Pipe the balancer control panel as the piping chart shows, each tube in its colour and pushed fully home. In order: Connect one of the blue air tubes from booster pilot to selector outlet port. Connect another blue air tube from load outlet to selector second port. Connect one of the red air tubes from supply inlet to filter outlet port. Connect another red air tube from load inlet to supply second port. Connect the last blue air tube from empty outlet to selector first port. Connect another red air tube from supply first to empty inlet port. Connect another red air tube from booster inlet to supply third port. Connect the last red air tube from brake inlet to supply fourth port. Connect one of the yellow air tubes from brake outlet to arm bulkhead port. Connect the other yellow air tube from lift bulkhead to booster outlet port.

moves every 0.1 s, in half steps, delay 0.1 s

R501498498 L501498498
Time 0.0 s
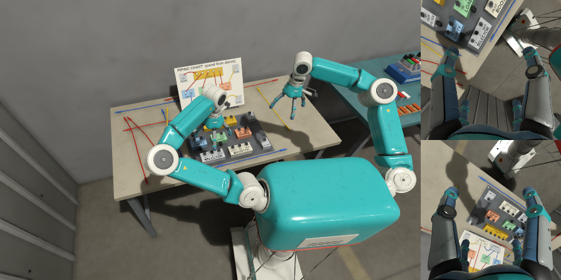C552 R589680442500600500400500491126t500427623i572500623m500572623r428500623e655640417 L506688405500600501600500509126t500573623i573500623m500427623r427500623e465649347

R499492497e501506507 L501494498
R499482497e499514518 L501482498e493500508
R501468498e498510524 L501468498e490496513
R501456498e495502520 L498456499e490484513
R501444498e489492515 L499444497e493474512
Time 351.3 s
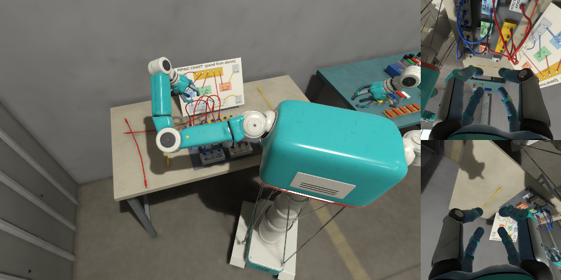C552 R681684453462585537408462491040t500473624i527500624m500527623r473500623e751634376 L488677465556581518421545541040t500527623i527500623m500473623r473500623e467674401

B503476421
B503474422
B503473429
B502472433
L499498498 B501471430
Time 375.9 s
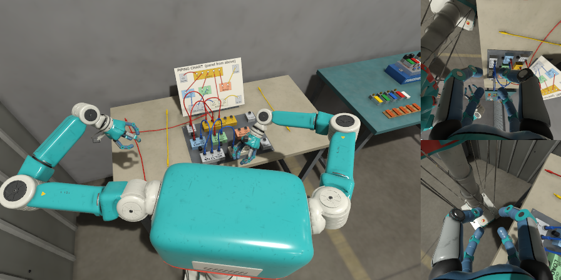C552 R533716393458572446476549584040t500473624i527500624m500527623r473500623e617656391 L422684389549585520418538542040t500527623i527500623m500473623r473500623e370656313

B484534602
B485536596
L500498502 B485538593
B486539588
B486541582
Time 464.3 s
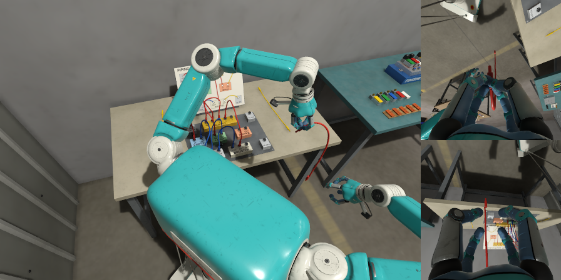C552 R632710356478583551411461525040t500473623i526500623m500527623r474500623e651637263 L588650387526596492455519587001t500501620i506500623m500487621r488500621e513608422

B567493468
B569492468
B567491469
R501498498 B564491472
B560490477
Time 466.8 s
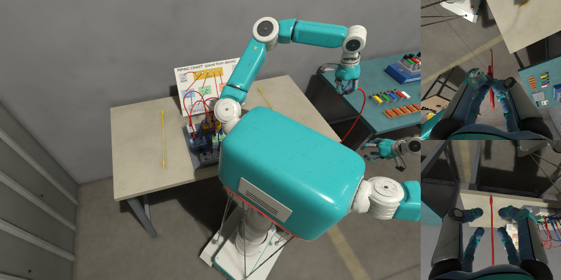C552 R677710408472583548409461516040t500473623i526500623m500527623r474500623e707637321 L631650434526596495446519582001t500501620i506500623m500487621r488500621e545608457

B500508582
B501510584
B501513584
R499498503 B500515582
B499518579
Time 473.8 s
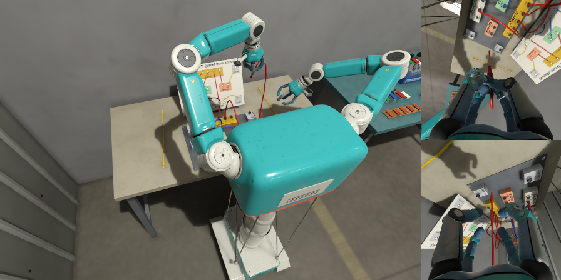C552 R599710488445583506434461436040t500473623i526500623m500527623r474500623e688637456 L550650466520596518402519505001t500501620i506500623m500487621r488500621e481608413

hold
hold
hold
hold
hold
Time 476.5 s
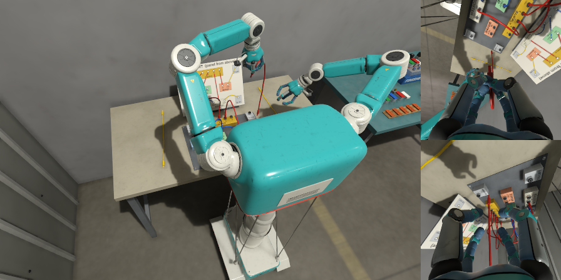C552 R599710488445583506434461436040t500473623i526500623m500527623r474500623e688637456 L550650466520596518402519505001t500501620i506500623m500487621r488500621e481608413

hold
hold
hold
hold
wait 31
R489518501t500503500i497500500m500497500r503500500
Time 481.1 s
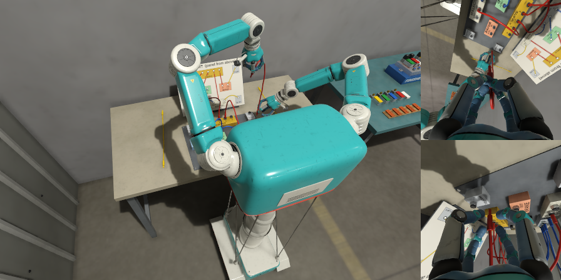C552 R575740493444582507434460436032t500477623i523500623m500523623r478500622e662653475 L550650466520596518402519505001t500501620i506500623m500487621r488500621e481608413

hold
hold
hold
hold
hold
R503496499
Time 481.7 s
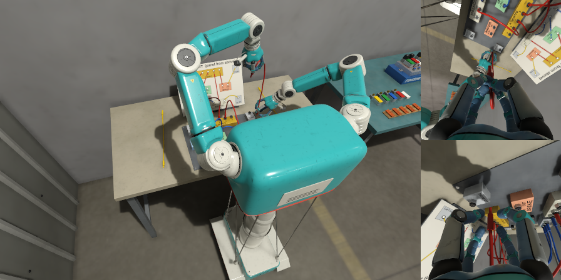C552 R574740493444582507434460436033t500476623i523500623m500523623r477500623e661653475 L550650466520596518402519505001t500501620i506500623m500487621r488500621e481608413

hold
hold
hold
hold
hold
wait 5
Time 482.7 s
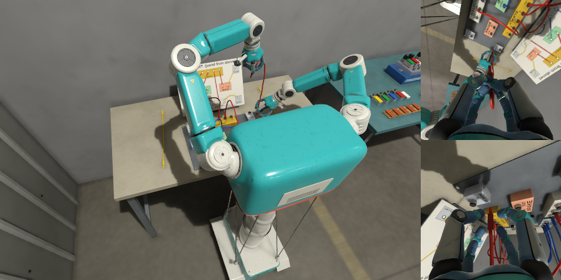C552 R574740493443582507434460436033t500476623i523500623m500523623r477500623e662653475 L550650466520596518402519505001t500501620i506500623m500487621r488500621e481608413

hold
hold
hold
hold
hold
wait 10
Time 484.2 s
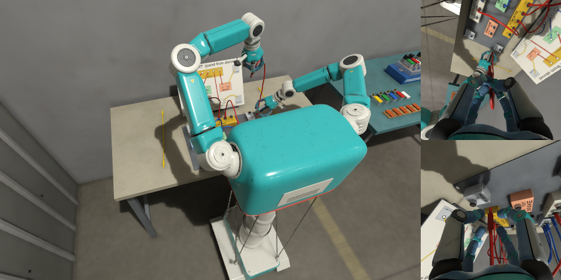C552 R574740493444582507434460436033t500476623i523500623m500523623r477500623e662653475 L550650466520596518402519505001t500501620i506500623m500487621r488500621e481608413

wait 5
Rt500501500i499500500r501500500
Rt500505500i494500500m500496501r505500500
Rt500505500
Rt500505500i494500500m500495500r505500500
Rt500505500i494500500m500494500r505500500
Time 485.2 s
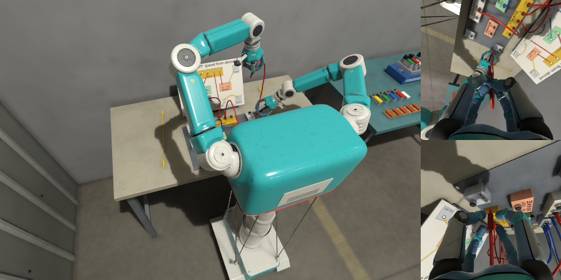C552 R574740493444582507434460436025t500481623i518500624m500520624r481500623e662653475 L550650466520596518402519505001t500501620i506500623m500487621r488500621e481608413

Rt500505500i494500500m500494500r505500500
Rt500505500i494500500m500494500r506500500
Rt500505500i494500500m500494500r506500500
Rt500505500i494500500m500494500r506500500
Rt500505500i493500499m500499499r501500499
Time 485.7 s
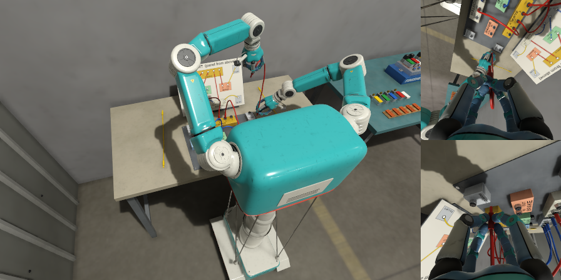C552 R574740493443582507434460436011t500489623i510500624m500514625r487500624e662653475 L550650466520596518402519505001t500501620i506500623m500487621r488500621e481608413

Rt500505500i493500499r500500499
Rt500506500i498500499
Rt500506496i489500494m500488494r512500494
Rt500515489i476500482m500474484r526500484
Rt500519484i470500475m500468478r531500478
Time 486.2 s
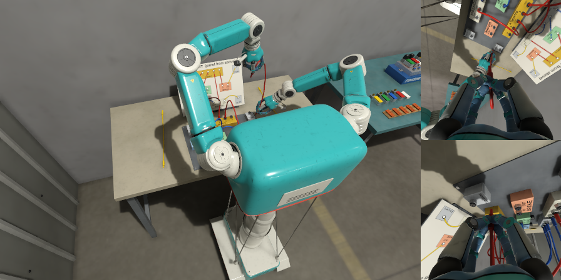C552 R574740493444582507434460436005t500494623i506500623m500513623r488500623e662653475 L550650466520596518402519505001t500501620i506500623m500487621r488500621e481608413

Rm500469478r530500478
Rt500519486i471500475m500469477r530500477
Ri470500475m500468476r531500477
Rt500519486i470500474r532500476
Rt500520485i469500473m500467475r532500475
Ri468500472m500466473r533500474
Rt500521484i468500471
Ri467500470m500465472r534500472
Rt500522483m500465471
Ri466500469r535500471
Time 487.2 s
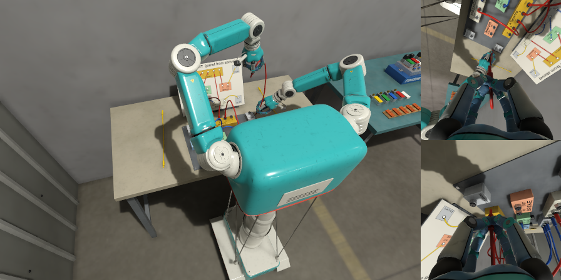C552 R574740493444582507434460436003t500495621i505500622m500512623r489500623e662653475 L550650466520596518402519505001t500501620i506500623m500487621r488500621e481608413

Rt500522482i466500468m500464470r535500470
Rt500523481i466500467m500463469r536500469
Ri465500466m500463468
Rt500523480i465500465m500462467r537500467
Rt500524480
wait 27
Rr537501468
Rr537501468
Rm501462466
hold
hold
Rr537501468
Rr537501468
Rr537501468
Rr537501468
Rr537501468
Rr537501468
Rm501462466r537501468
Rm501462466r537501468
Rm501462466r537501468
Rm501462466r537501468
Rm501462466r537501468
Rm501462466r537501468
Rm501462466r537501468
Rm501462466r537501468 Le499506504
Rm501462466r537501468 Le495522515
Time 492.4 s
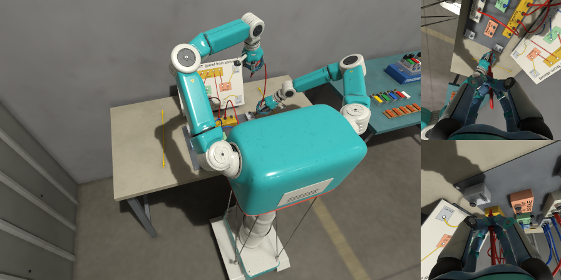C552 R574740493444582507434460436003t500495621i505500622m500512623r489500623e662653475 L550650466520596518402519505001t500501620i506500623m500487621r488500621e481608414

Rm501462466r537501468 L503498497e492538525
Rm501462466r537501468 Le492544529
Rm501462466r537501468 Le495546528
Rm501462466r537501468 Le497546527
R496492501m501462466r537501468 L501512498503492499500e493542521
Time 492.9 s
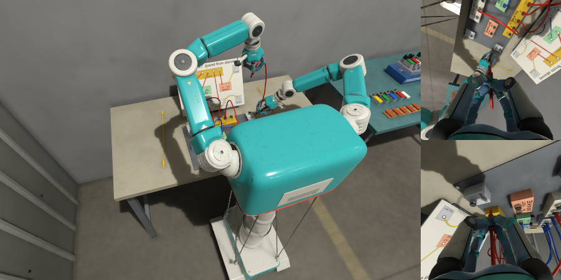C552 R574740493444582507434460436003t500495621i505500622m500512623r489500623e662653475 L550650466520596519402519505001t500501620i506500623m500487621r488500621e480619420

R487484508499498497500m501462466r537501468 L500538500505480497500
R476476515500496494500m501462466r537501468 L497568501508466494500
R468470519499494491500m501462466r537501468 L497588501513454492500
R461470521499492489500m501462466r537501468 L497602501517446493500
R456474519499492489500m501462466r537501468 L499606502516444495500
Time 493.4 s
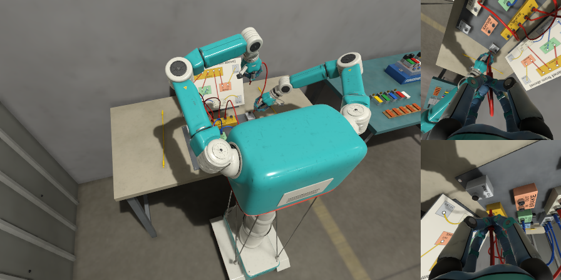C552 R569735497447585505434463434003t500495621i505500622m500512623r489500623e655651477 L549666467517593531405524479001t500501620i506500623m500487621r488500621e474628422

R453482514499492489500m501462466r537501468e439496511 L501604504516444495500
R449490508497492489500m501462466r537501468 L501604504518444497500
R447498501499492489500m501462466r537501468 L501604503519444500500
R446506497499492489500m501462466r537501468 L502604501519444500500
R447508495499494489500m501462466r537501468 L503602499518444502500e561548531
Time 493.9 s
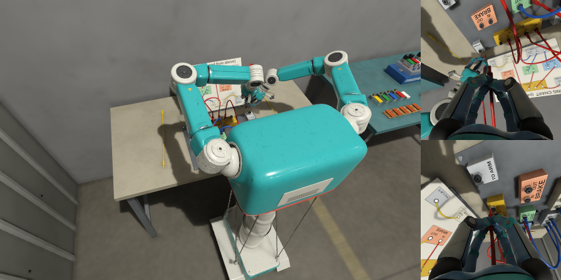C552 R555733499456590500436469430003t500495621i505500622m500512623r489500623e638653479 L549695469497587550428533439000t500501620i506500623m500487621r488500621e482638429

R448512493501494490500m501462466r537501468 L503604499518444504500e572556530
R449514494501494490500m501462466r537501468 L504604499519444506500e583568528
R449514494501494490500m501462466r537501468 L505604497516444508500
R452520492501494492500m501462466r537501468 L506604496516446510500
R458526492500494494500m501462466r537501468 L503608497516446510500
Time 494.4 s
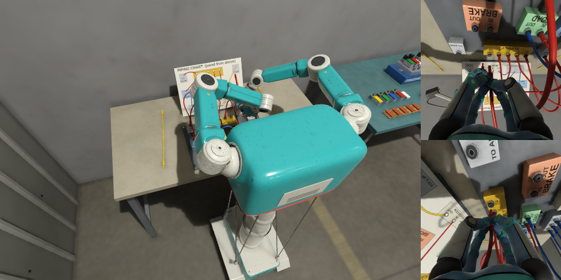C552 R542737498465594497438475426003t500495621i505500622m500512623r489500623e621658477 L549724470466578553464541416000t500501620i506500623m500487621r488500621e503657435

R470528494499496496500m501462466r537501468 L503592499512460508500
R484522497m501462466r537501468 L500560500505480504500t500484487i469500473m500526480r526500480
R494510498m501462466r537501468 L497528501t500485488i470500475m500525482r525500482
Rm501462466r537501468 L498510499t500486490i472500477m500523484r523500484e504502499
Rm501462466r537501468
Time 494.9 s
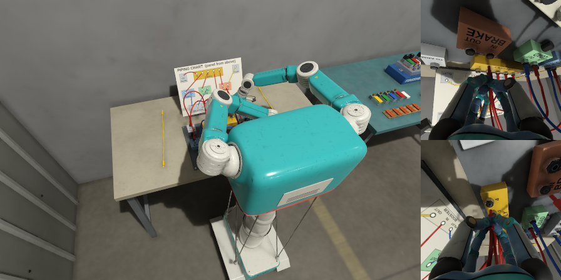C552 R536743498468595496439476425003t500495621i505500622m500512623r489500623e615663476 L548742470450573547484545412000t500501619i506500623m500487621r489500621e512670434

Rm501462466r537501468
Rm501462466r537501468
R501498498m501462466r537501468
Rm501462466r537501468
Rm501462466r537501468 L501496498
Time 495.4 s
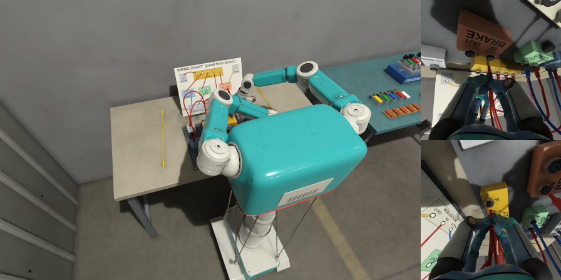C552 R536743498468595496439476425003t500495621i505500622m500512623r489500623e615663476 L549742470450573547483545412000t500501620i507500623m500487621r489500621e512669434

Rm501462466r537501468
Rm501462466r537501468
Rm501462466r537501468
Rm501462466r537501468
Rm501462466r537501468
Rm501462466r537501468
Rm501462466r537501468
Rm501462466r537501468
Rm501462466r537501468
Rm501462466r537501468
Rm501462466r537501468
Rm501462466r537502468
Rm501462466r537502468
Rm501462466r537502468
Rm501462466r537502468
Rm501462466r537502468
Rm501462466r537502468
Rm501462466r537502468
Rm501462466r537502468
Rm501462466r537502468
Rm501462466r537502468
Rm501462466r537502468
Rm502462465r537502468
Rm502462465r537502468
Rm502462466r537502469
Rm502462466r537502469
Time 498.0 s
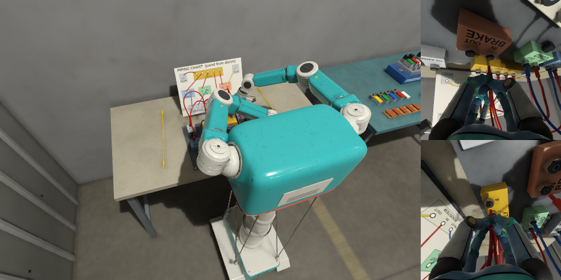C552 R536743498468595496439476425003t500495621i505500622m500512623r489500623e615663476 L549742470450573547483545412000t500501620i507500623m500487621r489500621e512669434

Rm502462466r537502468
Rm502462466r537502468
Rm502462466r537502468
Rm502462466r537502468
Rm502462466r537502468
Rm502462466r537502468
Rm502462466r537502468
Rm502462466r537502468
Rm502462466r537502468
Rm502462466r537502468
Rm502462466r537502468
Rm502462466r537502468
Rm502462466r537502468
Rm502462466r537502468
Rm502462466r537502468
Rm502462466r537502468
Rm502462466r537502468
Rm502462466r537502468
Rm502462466r537502468
Rm502462466r537502468
Rm502462466r537502468
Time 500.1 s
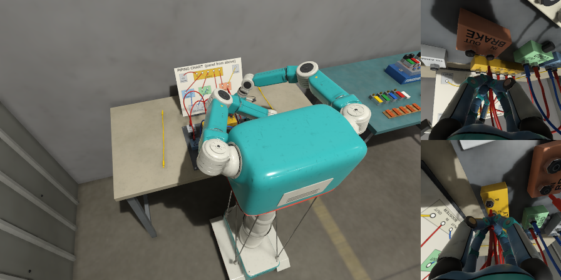C552 R536743498468595496439476425003t500495621i505500622m500512623r489500623e615663476 L549742470450573547483545412000t500501620i507500623m500487621r489500621e512669434

Rm502462466r537502468
Rm502462466r537502468
Rm502462466r537502468
Rm502462466r537502468
Rm502462466r537502468
Rm502462466r537502468
Rm502462466r537502468
Rm502462466r537502468
Rm502462466r537502468
Rm502462466r537502468
Rm502462466r537502468
R501498498m502462466r537502468 L501498498499500502500
R503502499503500499500m502462466r537502468 L499502496496500505500
R504506501503500497500m502462466r537502468 L500508494494500504500
R502506501m502462466r537502468e492498497 L499510496
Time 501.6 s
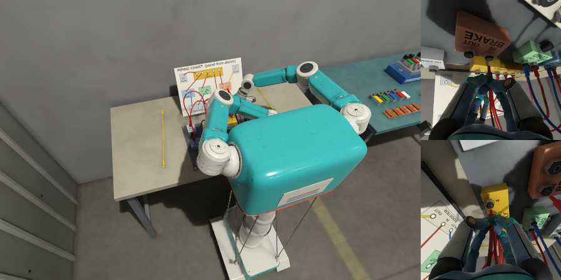C552 R536744498469595497439478424003t500495621i505500622m500512623r489500623e615664476 L548743469448573545482543411000t500501620i507500623m500487621r489500621e513670434

R501506498m502462466r537502468 L501508498
R501506498m502462466r537502468 L501508498
R503508499m502462466r537502468 L501508498
R501508498m502462466r537502468 L501510498
R501508498m502462466r537502468 L501510498
